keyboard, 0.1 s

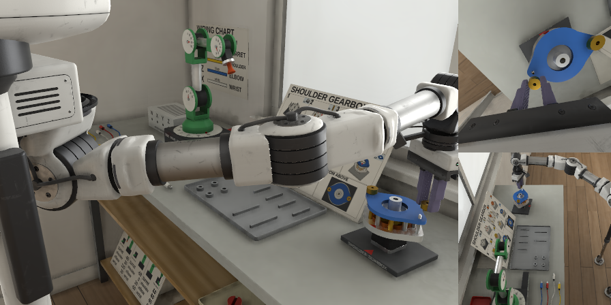R 399 390 744, -1 100 1, -25 -1 97, 23. Base. Camera 538, 0 36 93, 100 0 0

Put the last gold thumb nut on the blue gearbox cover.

> x12
